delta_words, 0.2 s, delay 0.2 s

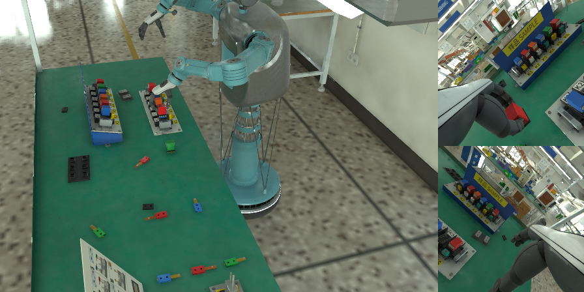R -321 917 2215, 0 100 0, -95 0 -30, 96, tips 15 -11 123, 21 104 124, 4 105 125. L -224 1025 1688, 0 100 -1, 97 1 26, 31, tips 16 -24 124, 21 -70 125, 4 -70 125. Base. Camera 1993, 2 59 81, 100 -3 0

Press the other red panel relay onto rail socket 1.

R right 0 tipaway 0t499499500m500501500 L left 18 down 12 away 113 ccw 1 close 15t502480495i499513497m500507498 B500500500
